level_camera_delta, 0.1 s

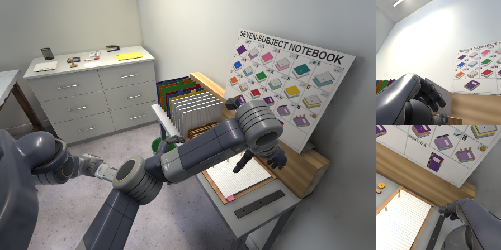R 185 414 368, -18 97 14, 89 10 43, 96, tips 15 -12 123, 21 106 124, 4 106 125, -13 107 122, -28 104 102. L -19 528 571, 92 7 40, 18 81 -56, 9, tips 15 -34 124, 21 -59 125, 4 -59 125, -13 -60 121, -27 -61 109. Base. Camera 594, 0 60 80, 100 1 0

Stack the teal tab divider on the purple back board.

R500500500 L475496555487496492501t499501500i500500500m500499500r500499501l500500500 B500500500
